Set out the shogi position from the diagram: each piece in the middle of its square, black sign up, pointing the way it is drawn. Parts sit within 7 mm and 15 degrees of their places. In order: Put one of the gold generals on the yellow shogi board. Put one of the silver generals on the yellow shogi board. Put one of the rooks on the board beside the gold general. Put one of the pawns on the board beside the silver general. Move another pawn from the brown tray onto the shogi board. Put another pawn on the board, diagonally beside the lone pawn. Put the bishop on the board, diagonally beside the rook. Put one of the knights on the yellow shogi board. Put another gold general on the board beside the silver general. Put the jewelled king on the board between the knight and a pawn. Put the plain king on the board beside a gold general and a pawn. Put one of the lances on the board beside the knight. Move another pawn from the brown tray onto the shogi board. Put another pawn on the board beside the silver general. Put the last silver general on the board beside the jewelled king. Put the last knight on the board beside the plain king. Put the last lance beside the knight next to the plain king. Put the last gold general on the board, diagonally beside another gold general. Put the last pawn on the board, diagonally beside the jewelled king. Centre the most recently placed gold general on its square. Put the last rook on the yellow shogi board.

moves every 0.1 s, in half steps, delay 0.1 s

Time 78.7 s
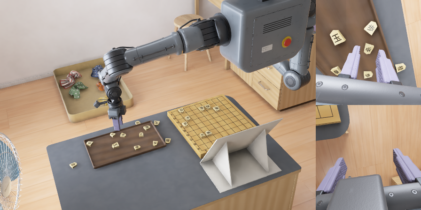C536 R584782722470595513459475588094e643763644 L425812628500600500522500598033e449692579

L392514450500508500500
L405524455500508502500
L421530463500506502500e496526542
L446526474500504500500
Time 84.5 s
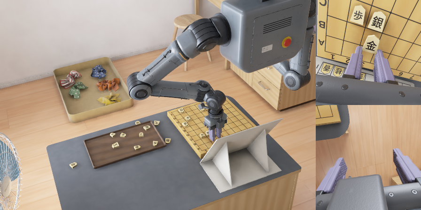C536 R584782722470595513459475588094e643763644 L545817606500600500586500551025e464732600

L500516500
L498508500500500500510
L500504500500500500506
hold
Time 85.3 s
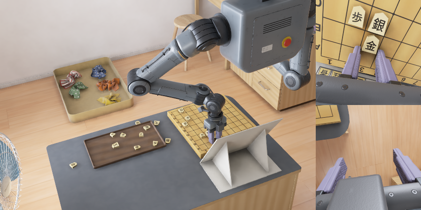C536 R584782722470595513459475588094e643763644 L545820607500600500586500551031e464732605

L489464498500496500500
L473464500500492500505
L447476502500484502500
L423492504499476502500
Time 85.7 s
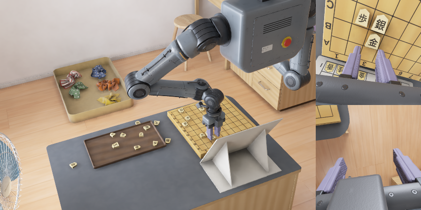C536 R584782722470595513459475588094e643763644 L543813607500600500584500554031e462729596

L400500505500468500500
L386500506502464500500
L379498508502462500500
L381500510500462500500
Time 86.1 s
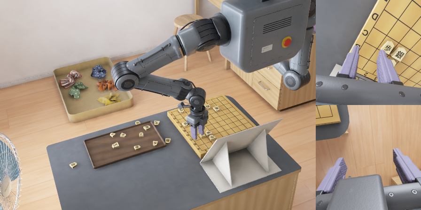C536 R584782722470595513459475588094e643763644 L519812608499600500567500574036e452703578

L381500508500462500500
L380500506500462500500
L378500504500462500500
L379500508500462500500
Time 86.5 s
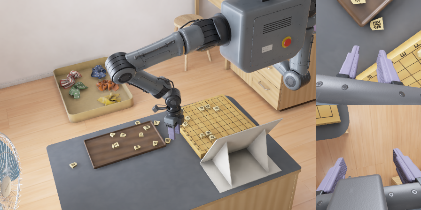C536 R584782722470595513459475588094e643763644 L495812609500600500546500589036e452691569

L381500508500462500500
L380498506500462500500
L380498504500462500500
L380500506500462502500
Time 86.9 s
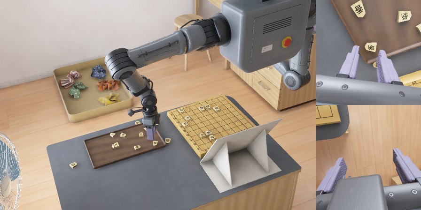C536 R584782722470595513459475588094e643763644 L469812611500600500518500598036e454685564

L381508508500462502500
L383514507500462500500
L397522506500466500500
L415528506500474500500
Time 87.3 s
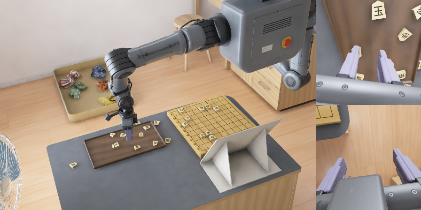C536 R584782722470595513459475588094e643763644 L442813612500600500489500599036e453686566

L443528503500482500500
L466520502500488502500
L484512500e495504514
hold
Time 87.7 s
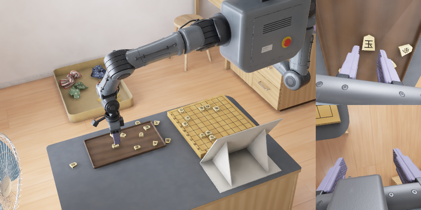C536 R584782722470595513459475587094e643763644 L428819613500600500474500596036e451690572

hold
hold
hold
hold
